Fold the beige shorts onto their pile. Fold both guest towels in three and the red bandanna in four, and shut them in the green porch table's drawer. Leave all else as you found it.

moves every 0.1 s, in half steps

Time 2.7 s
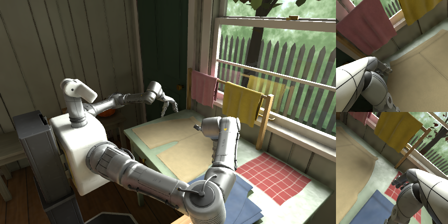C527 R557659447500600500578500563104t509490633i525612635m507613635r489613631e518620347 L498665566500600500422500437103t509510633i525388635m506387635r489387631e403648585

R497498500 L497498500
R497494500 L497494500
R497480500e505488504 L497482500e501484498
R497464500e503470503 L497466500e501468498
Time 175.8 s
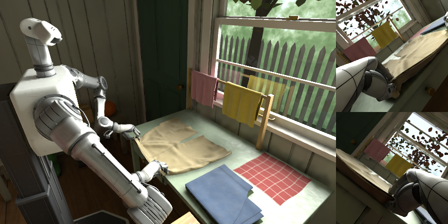C527 R485694456551574544556433549006t517539634i525561635m506562635r489562631e480632353 L442690523539591509411540480000t520445629i523432637m505440634r489443632e375618588

Rt499494501i499503500m500503500r500503500 Lt502476485
Rt500498500r500503500 Lt502476485
Rt500500499 Lt502476485
Rt500502499i501501500 Lt502476485
Rt500498500i501503500m500503500r500503500 Lt502476485
Rr500503500 Lt502476485
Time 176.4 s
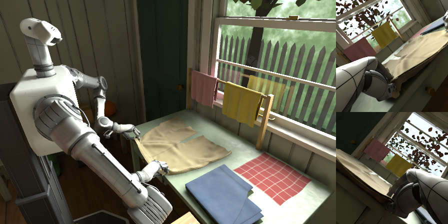C527 R485694456551574544556433549012t516536634i525565635m506565635r489565631e480632353 L442690523539591509411540480000t520445629i523432637m505440634r489443632e375618588

Lt502476485
Lt502476485
Rt500497500i500503500m500503500r500503500 Lt502476485
Lt502476485
Lt502476485
Lt502476485
Rt500497500i500503500m500503500r500503500 Lt502476485
Lt502476485
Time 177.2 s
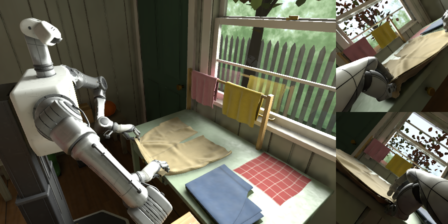C527 R485694456551574544556433549023t515531635i525570635m506571635r489571631e480632353 L442690523539591509411540480000t520445629i523432637m505440634r489443632e375618588

Lt502476485
Rm501500500 Lt502476485
Rt500497500i500503500m500503500r500503500 Lt502476485
Lt502476485
Lt502476485
Rm501500500 Lt502476485
Rt500497500i500503500m500503500r500503500 Lt502476485
Lt502476485
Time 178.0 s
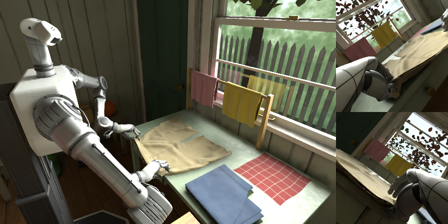C527 R485694456551574544556433549034t514526634i525576635m507576635r489576631e480632353 L442690523539591509411540480000t520445629i523432637m505440634r489443632e375618588

Lt502476485
Rm500499500 Lt502476485
Rt500497500i500503500m500503500r500503500 Lt502476485
Rt499497500 Lt502476485
Lt502476485
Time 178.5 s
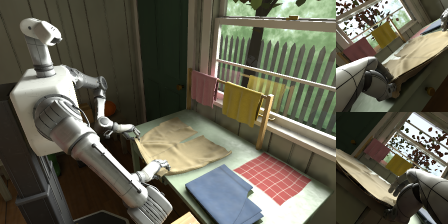C527 R485694456551574544556433549044t514521634i525581635m506581635r488581631e480632353 L442690523539591509411540480000t520445629i523432637m505440634r489443632e375618588

Rt500500499i499500500m500499500r500499500 Lt502476485
R492498494t500497500i500503500m500503500r500503500 Lt502476485
R485496487t500499500i500500501m500501500r500501500 Lt502476485
R477494481t499496500i500503500m500504500r500504500 Lt502476485
R472494477t500499500i499500500m500501500r500501500 Lt502476485
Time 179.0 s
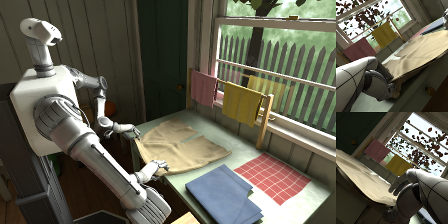C527 R483693454550574544556433549047t513519634i525582636m506583635r488583631e478632351 L442690523539591509411540480000t520445629i523432637m505440634r489443632e375618588

R472492477t499496500i500504500m500503500r500503500e495498488 Lt502476485
R475490480t500499500i500501500m500500499r501500500 Lt502476485
R489480485496498505500t500497500i500504500m500503500r500503500 Lt502476485
R502468491491496511500t500500499i500501500m500501500r500501500 Lt502476485
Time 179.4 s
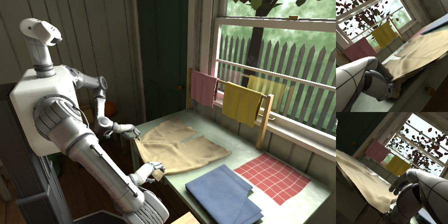C527 R478691449549576543557434550052t513516634i525585635m506585635r489585631e478631348 L442690523539591509411540480000t520445629i523432637m505440634r489443632e375618588

R509454495487496513500t499497500i500503500m500504500r500504500 Lt502476485
R512444495487496513500t500499500i501500500m500501500r500501500e530440483 Lt502476485
R512438495488496514500t499496500i500503500m500503500r500504500e531434484 Lt502476485
R512436495487494515500t500499500i500501500m500500501r500501500e528430485 Lt502476485
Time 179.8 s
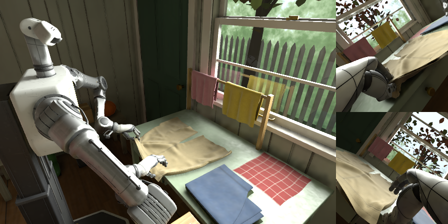C527 R481680448540584537561446557057t513514634i525587636m506588635r489588631e483619344 L442690523539591509411540480000t520445629i523432637m505440634r489443632e375618588

R514440496486494514500t499497500i500504500m500504500r500503500e526430485 Lt502476485
R515444494487496513500t500500501i500501500m500501500r500500499e525430489 Lt502476485
R521454499487496510500t499497500i500503500m500503500r500503500 Lt502476485
R530466507485494506500t500499500i500501500m500501500r500501500 Lt502476485
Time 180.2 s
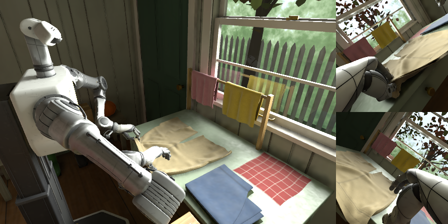C527 R484669447530591529564458565062t512512634i525590636m507590635r489590631e488604342 L442690523539591509411540480000t520445629i523432637m505440634r489443632e375618588

R541470513483494504500t499496500i500504500m500504500r500504500 Lt502476485
R546472517482494503500t500499500i500501500m500501500r500501500 Lt502476485
R551472519482494503500t499496500i500504500m500503500r500504500e529438527 Lt502476485
R555474522483494502500t500499500i500501500m500501500r500502500e530436533 Lt502476485
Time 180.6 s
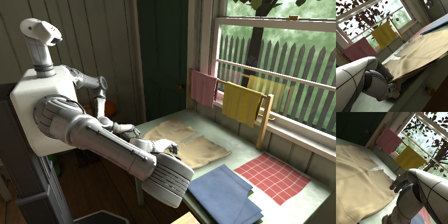C527 R494664450526595518562469573068t512509634i525593636m507593635r489594631e494592346 L442690523539591509411540480000t520445629i523432637m505440634r489443632e375618588

R555476522483494502500t499496500i500504500m500505500r500505500 Lt502476485
R555476522483494502500t500498500i500501500m500502500r500501500 Lt502476485
R553478521483496502500t499497500i500503500m500503500r500503500 Lt502476485
R547480521482496503500 Lt502476485
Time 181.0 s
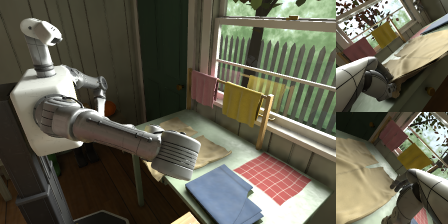C527 R506660455524597506559480578075t511505634i525596636m507597635r489597631e499580353 L442690523539591509411540480000t520445629i523432637m505440634r489443632e375618588

R540482518482494503500t500498500i500502500m500502500r500502500e519446542 Lt502476485e502498501
R531484516483494502500e516450540 Lt502476485
R519488508489496501500i500501500e509468526 Lt502476485
Lt502476485
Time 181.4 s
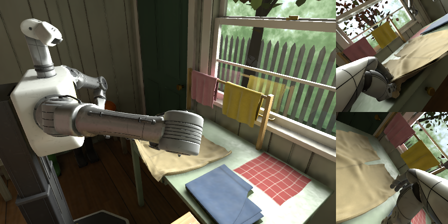C527 R513657458522597496556490582078t511504634i525598636m507598635r489599631e502570360 L442690523539591509411540480000t520445629i523432637m505440634r489443632e375618588

Lt502476485
R498498499 Lt502476485
Lt502476485
Lt502476485
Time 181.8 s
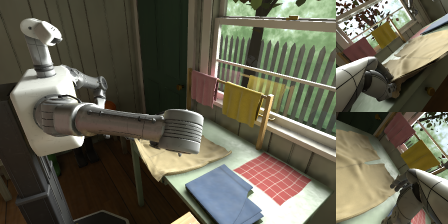C527 R514657458522598496556491582079t511504634i525598636m507598635r489599631e502570360 L442690523539591509411540480000t520445629i523432637m505440634r489443632e375618588

Lt502476485 B500500501
L500498497t502476485 B501499502
L499498494500502500500t502476485 B501499504
L501498493t502476485 B501499506
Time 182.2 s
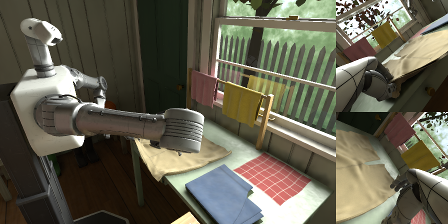C527 R514656459522597496555491583079t511504634i525598636m507598635r489599631e503570361 L442690523539592509411540479000t520445629i523432637m505440634r489443632e375618588

R498500499 L502498494500504500500t502476485 B502499507
L502498491t502476485 B503498508
L502500491500504500500t502476485 B503498510
L503500490500506500500t502476485 B503497511
